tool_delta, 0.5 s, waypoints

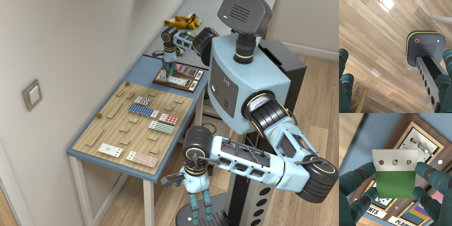R 18 1212 1666, 0 100 -1, -24 1 97, 45, tips 18 -31 131, 19 31 131, -19 31 131, -19 -31 131. L 78 892 633, 0 100 0, -35 0 94, 112, tips 19 66 131, 19 -66 131, -19 -66 131, -19 66 131. Base. Camera 1288, 1 67 74, 100 -2 0

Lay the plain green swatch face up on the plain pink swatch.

R456607505498500567485t500512497i500480495m500480495r500520495 L500501500500500500500 B500500500
